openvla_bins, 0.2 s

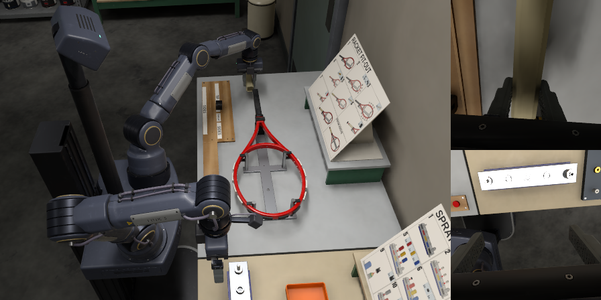R -18 248 994, 2 70 72, 5 72 -70, 110. L 108 -304 1906, 2 70 71, 100 -5 2, 31. Base. Camera 1231, -3 -70 -72

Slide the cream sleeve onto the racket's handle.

128 128 128 128 128 128 255 141 130 127 128 128 128 1 128 128 128
